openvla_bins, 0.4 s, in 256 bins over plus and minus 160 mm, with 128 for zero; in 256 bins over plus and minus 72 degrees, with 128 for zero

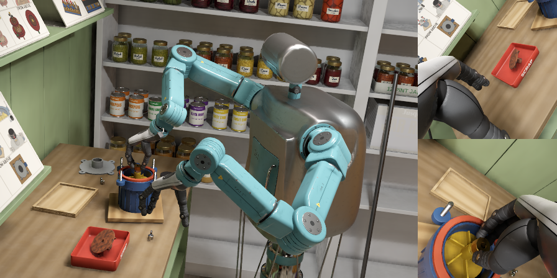R -232 86 1826, -9 94 33, -91 -21 35, 16, tips 14 31 124, 24 61 125, 7 62 125. L -108 191 1390, -9 93 35, 89 24 -39, 95, tips 15 9 124, 21 -98 126, 4 -103 126. Base. Camera 1760, 9 -93 -35

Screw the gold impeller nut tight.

129 128 128 121 194 152 1 129 128 128 128 128 128 128 127 128 128 128 128 128 128 128 252 128 128 128 128 128 128 128 128 128 128 128 128
